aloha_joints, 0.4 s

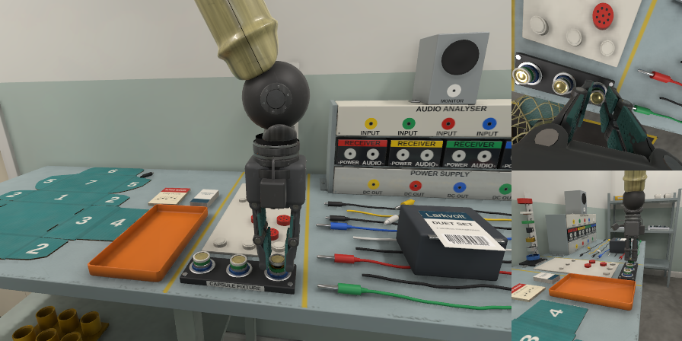R joints 137 14 -49 130 -114 26 97, 380 -592 53, -1 0 -100, -45 -89 1, 24. Torso joints 615. Base. Camera 5 -450 316, 91 -27 -31, -29 -96 -3
[2.390, 0.237, -0.854, 2.271, -1.983, 0.446, 1.691, 0.22, 0.615, 0.000, 0.000, 0.000]

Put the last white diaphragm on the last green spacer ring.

[2.387, 0.248, -0.846, 2.269, -1.978, 0.435, 1.687, 0.21, 0.615, 0.000, 0.000, 0.000]
